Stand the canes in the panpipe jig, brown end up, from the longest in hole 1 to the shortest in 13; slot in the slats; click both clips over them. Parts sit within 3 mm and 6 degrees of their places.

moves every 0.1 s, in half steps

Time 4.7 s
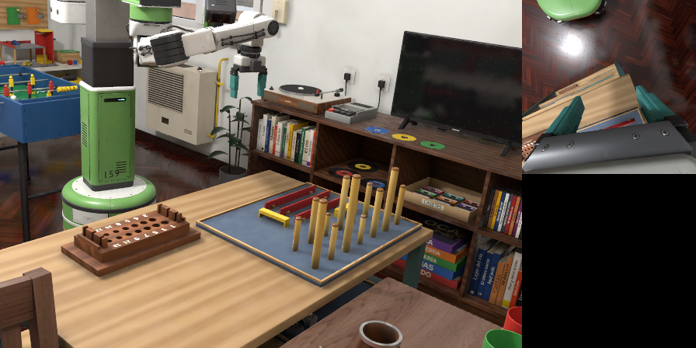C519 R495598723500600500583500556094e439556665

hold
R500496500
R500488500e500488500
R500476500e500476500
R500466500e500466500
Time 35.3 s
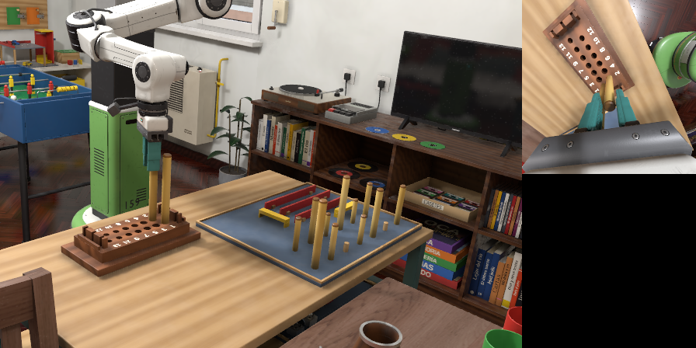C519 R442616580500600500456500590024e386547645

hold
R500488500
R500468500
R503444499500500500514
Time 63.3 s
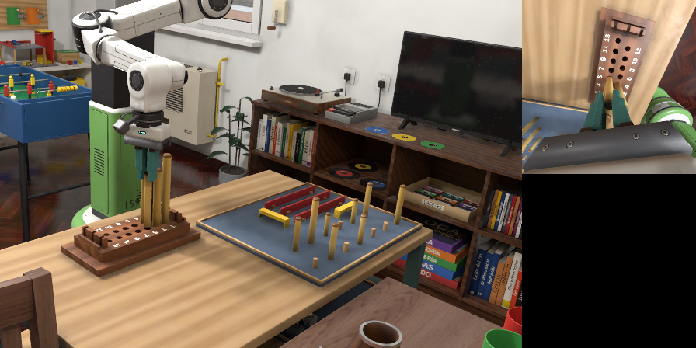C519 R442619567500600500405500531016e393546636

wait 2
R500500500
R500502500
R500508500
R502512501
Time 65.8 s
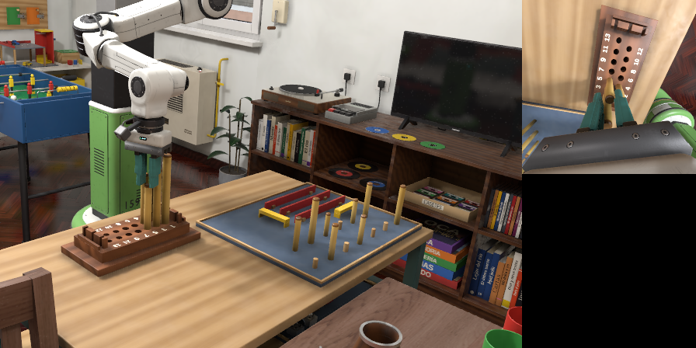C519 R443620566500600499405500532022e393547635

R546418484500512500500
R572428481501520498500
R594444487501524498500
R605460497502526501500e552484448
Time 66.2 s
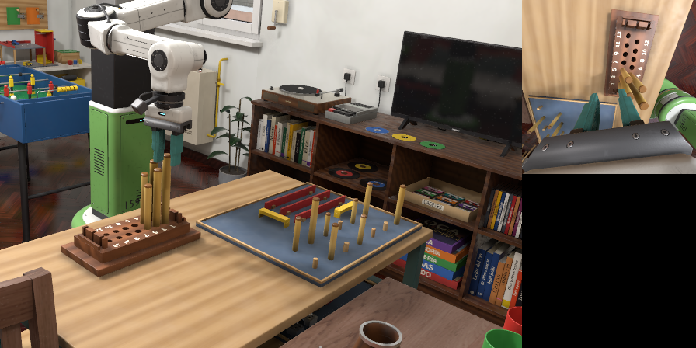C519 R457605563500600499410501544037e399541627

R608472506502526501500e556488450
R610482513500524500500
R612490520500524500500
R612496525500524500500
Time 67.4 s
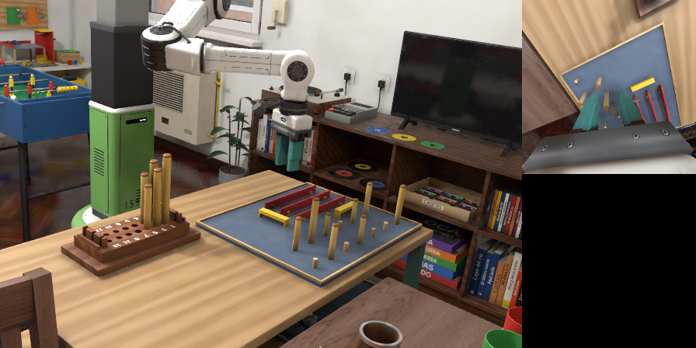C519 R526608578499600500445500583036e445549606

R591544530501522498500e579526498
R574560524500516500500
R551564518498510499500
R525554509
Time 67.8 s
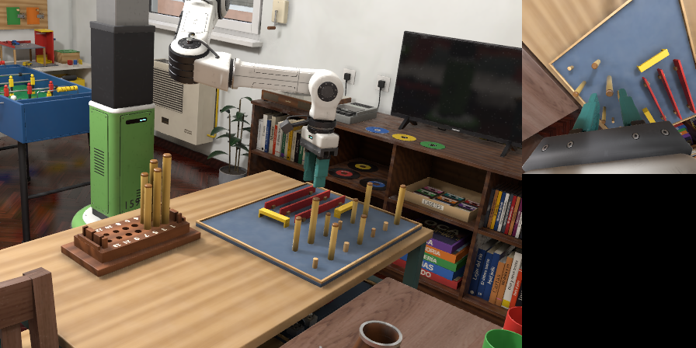C519 R541618582499600500455499589036e460555607

R506534502
R498514499
R498502499
hold
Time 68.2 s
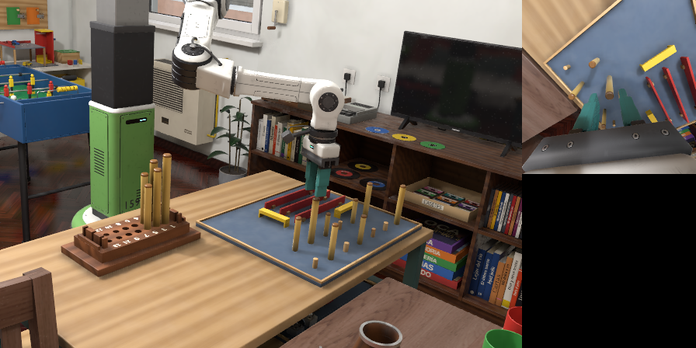C519 R543625583500600500456500590036e461558608

hold
R498516499500502500500
R498532499500502500464
R499538502
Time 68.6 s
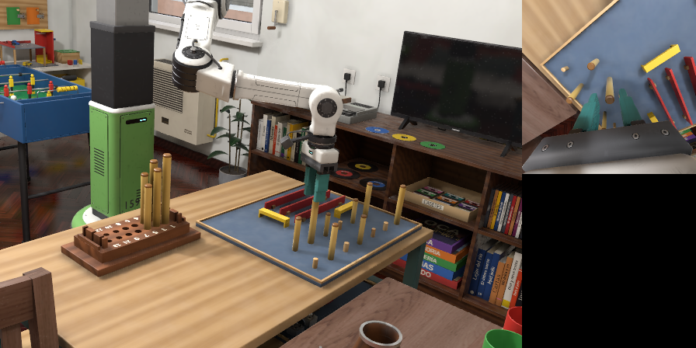C519 R542629583500600500457500590036e461559609

R499532502
R500518500
R500506500
hold
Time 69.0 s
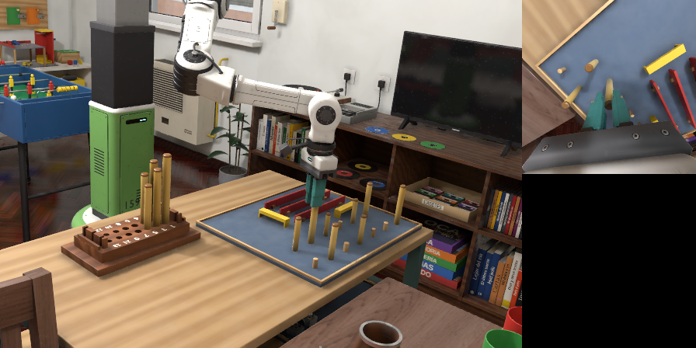C519 R542632583500600500457500590016e462561610

hold
R500480500e498486493
R500456500e493474489
R496428499e488464485
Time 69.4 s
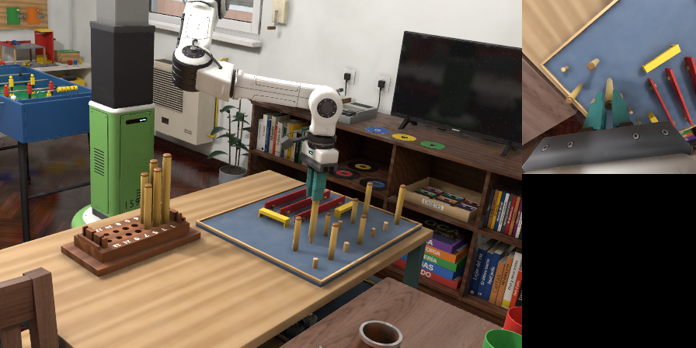C519 R542628583500600499457501590016e461559609

R488416498e480462484
R460420492502500501500e458464487
R431436486e434470494
R410450479
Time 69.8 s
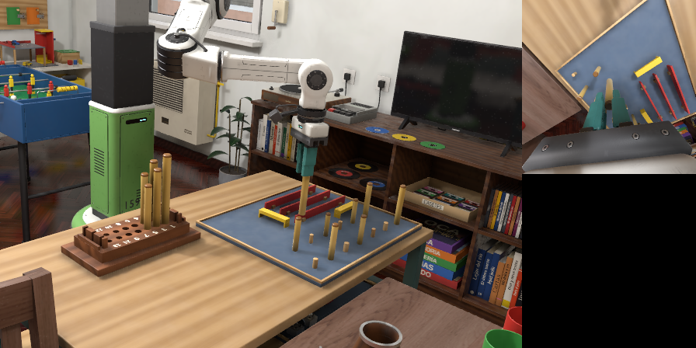C519 R534612581500600500457500590016e452552606

R402460476
R397466472
R396470471
R394472469e419478520
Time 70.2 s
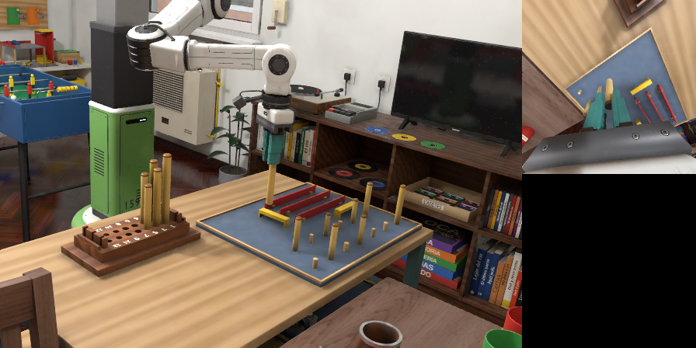C519 R511604575500600500457500590016e434549609

R395476467e422476523
R396480465e427482527
R396482463e435484528
R395482461e439484529
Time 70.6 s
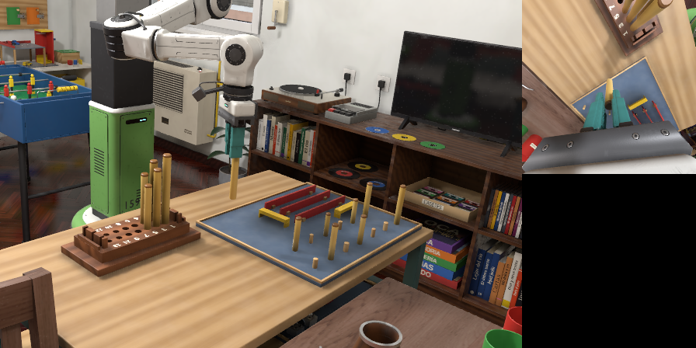C519 R491600568500600500456500590016e418544615

R395484461e446484527
R395488461e450484527
R396490459e457484525
R396490459e462486525
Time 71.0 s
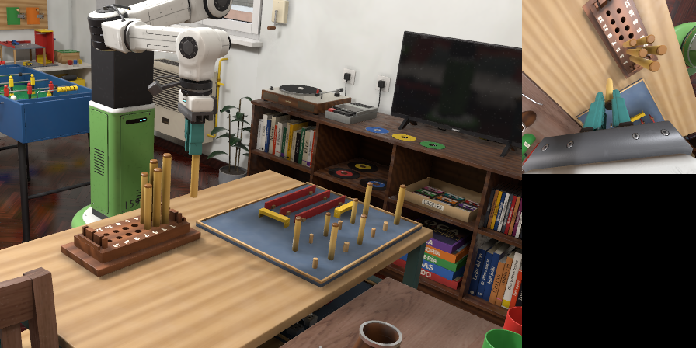C519 R466597559500600500457500590016e408541620

R394492463e463488525
R392498470e462490529
R393504479
R400522501
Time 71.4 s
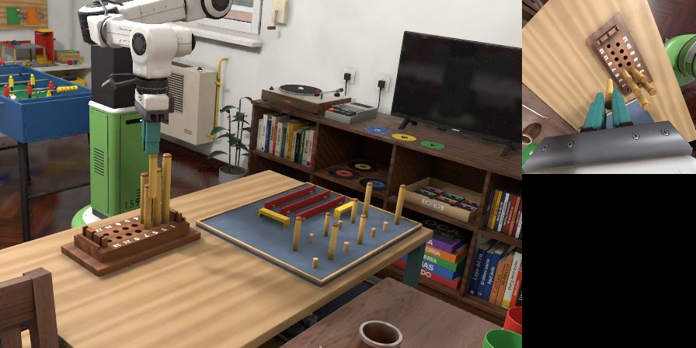C519 R446597553500600500457500590016e400539626

R413538524
R441554553
R470566572e458540564
R493574568e472542554
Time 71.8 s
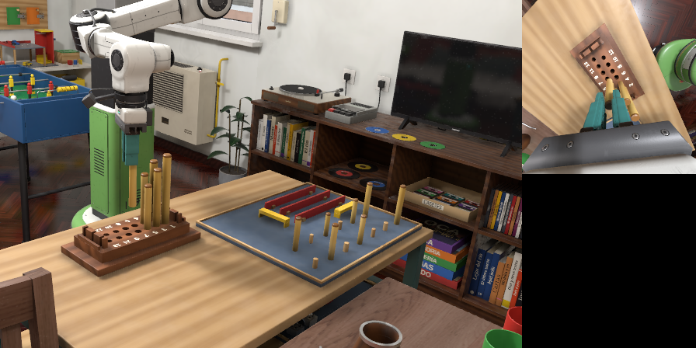C519 R433610565500600500457500590016e391546638

R502572549e486540540
R505560527
R503544510
R499522502
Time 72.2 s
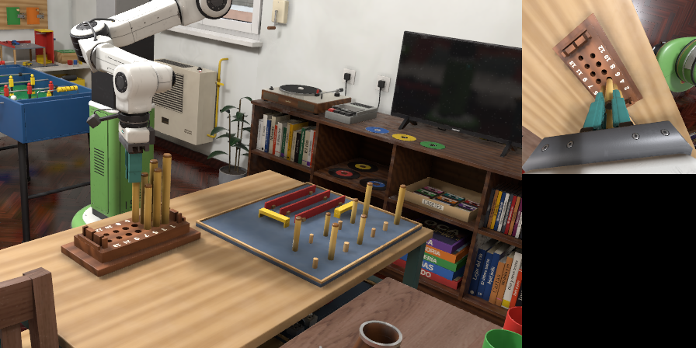C519 R434622570500600500457500590016e390553643

R500506500
hold
R500500500
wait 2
R498504499
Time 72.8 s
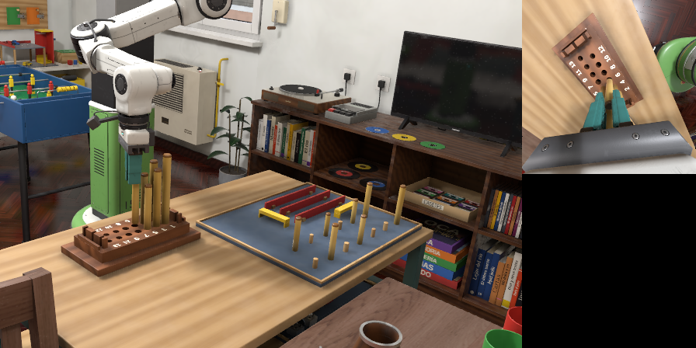C519 R433622570500600500457500590016e390554643

R498508499
R500510500
R500514500
R500522500
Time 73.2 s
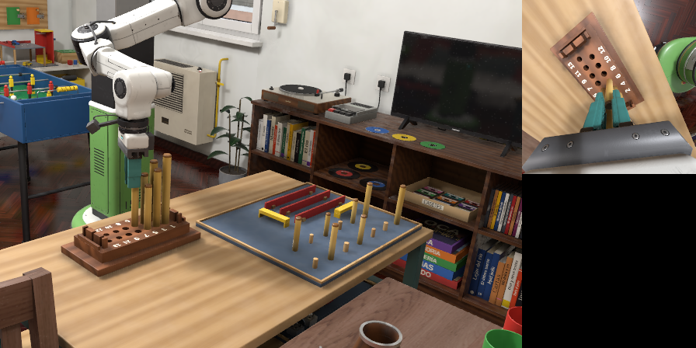C519 R433624570500600500457500590016e391555643

R500528500
R500528500498500499500
R500520500
R499510502
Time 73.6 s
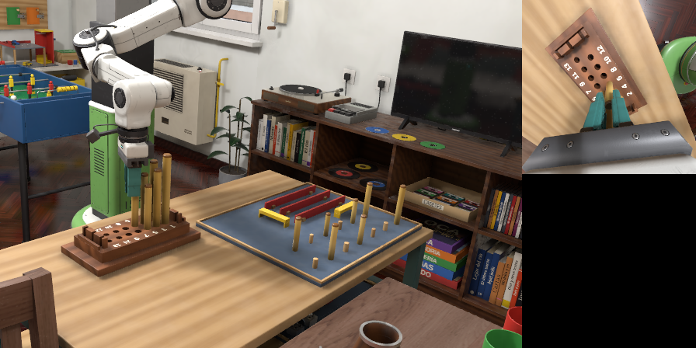C519 R433630570500600500457500590016e392558644

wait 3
R500502500500500500510
R500502500500500500506
hold
hold
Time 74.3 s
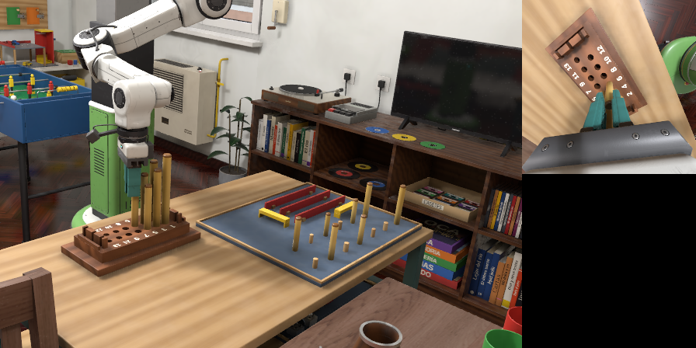C519 R433630570501600499457501590017e392558644

hold
hold
R500486500
R500468500
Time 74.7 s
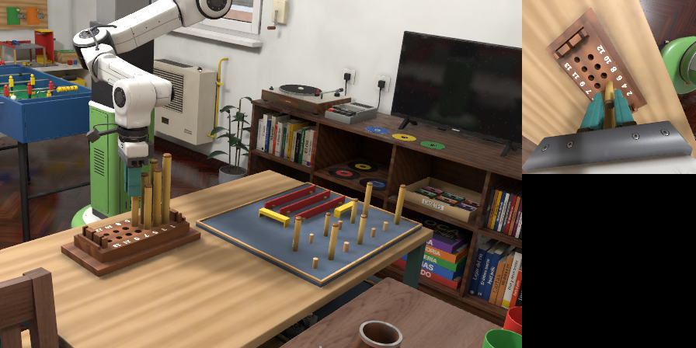C519 R433629570501600499457501590022e391558644

R502442501
R506418502e486458493
R515402505500498500500e485446488
R530398511502494501500
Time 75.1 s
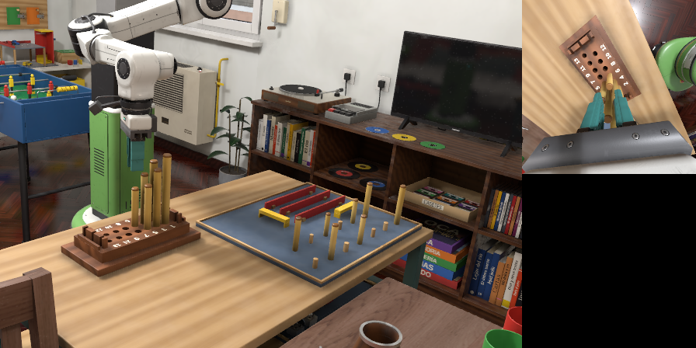C519 R435611570500600499456501590022e388550643

R550408515502492501514
R569424520500492500500
R586446526500490500500
R597466530502488501500
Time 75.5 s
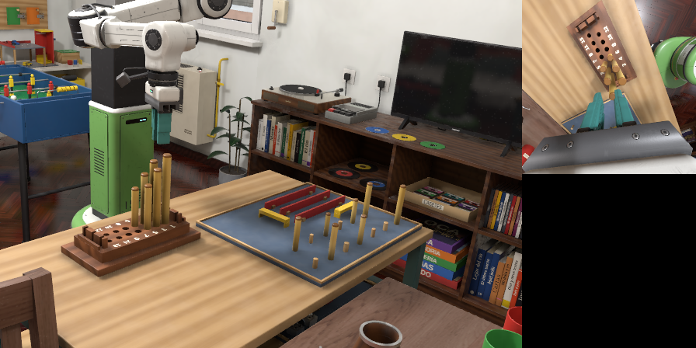C519 R451596575500600499450501586024e390543638

R604484530502486501500e535492455
R606496531501486498500
R606504531501486498500
R605506533500486500500
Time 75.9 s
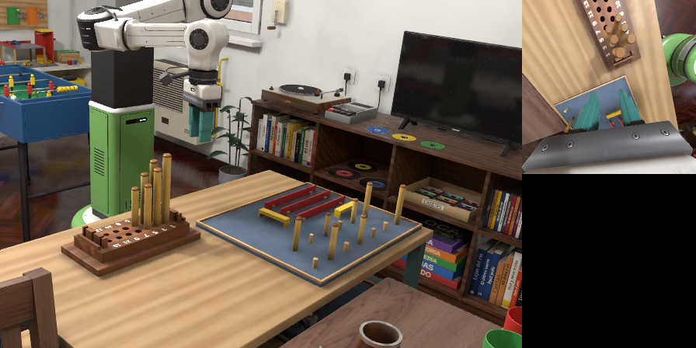C519 R473596582500600499441500581036e399543628

R605506533500486500500
R606504531500488500500
R606506531500488500500e570506453
R606506531501486498500e574500454
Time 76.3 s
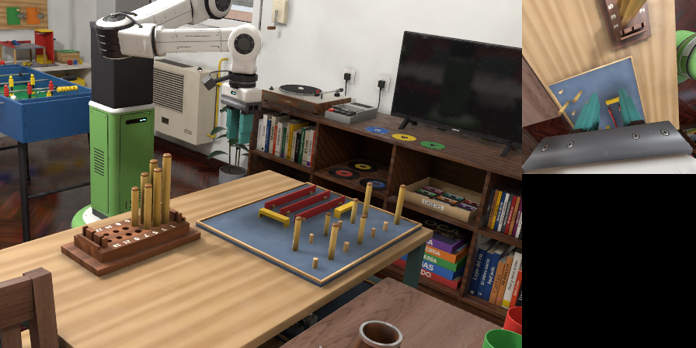C519 R496597588500600499434500575036e413545618

R603506532501486498500
R604506530500486500500
R606506531500486500500
R605506533500486500500
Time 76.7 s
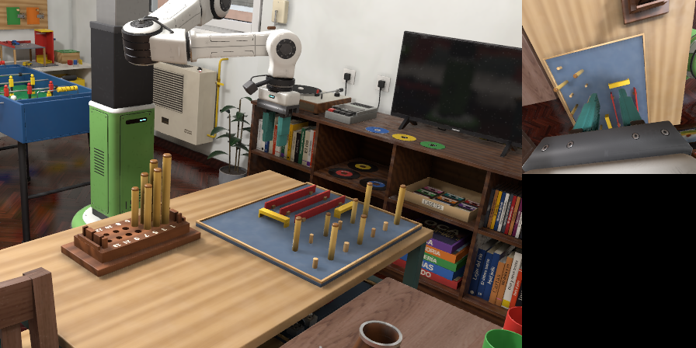C519 R518598595500600500426500568036e431546609

R605508533501488498500
R606508531501488498500
R604508530500486500500e599498484
R603508532498486499500e600494489
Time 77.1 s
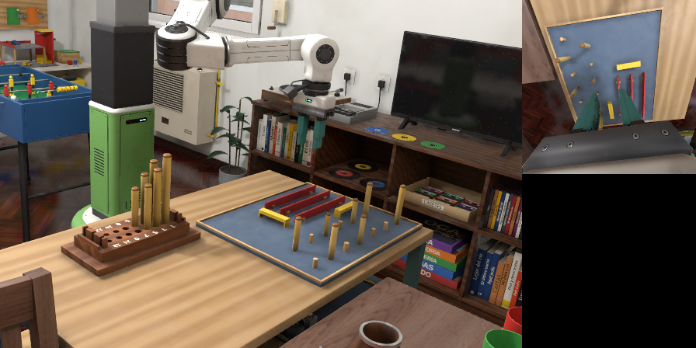C519 R540600601499600500420499560036e452547605

R605510533499486497500e601498496
R605510533501488498500e601500502
R604510530500488500500
R604512530498486499500
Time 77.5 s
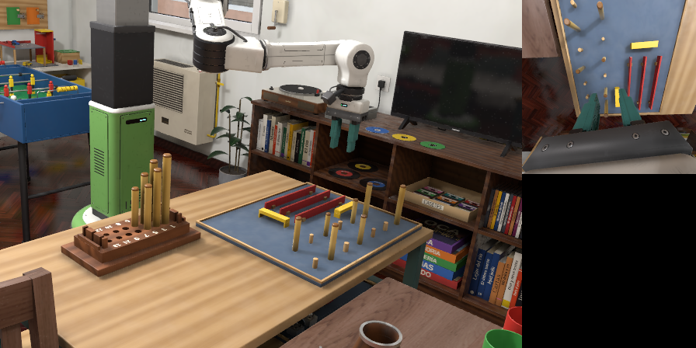C519 R562603608499600500415499552036e474546605

R604514530499486497500
R603516532501486498500
R603518532500486500500e604492535
R603524532498486499500e600492542
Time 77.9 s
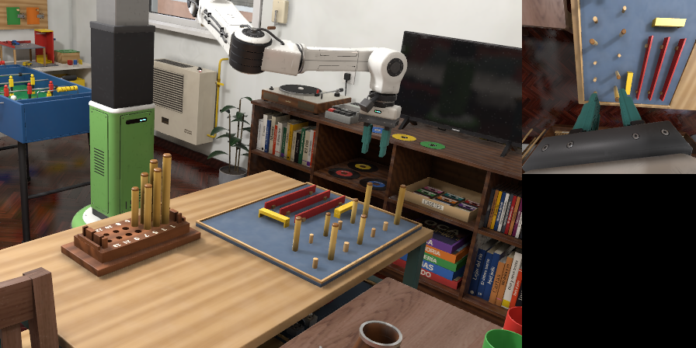C519 R584607615499600500410499543036e496546611

R599530531499486497500e597500549
R595540531501486498500e592508558
R585550530498486499500e585514564
R568564528498488499500e573518564
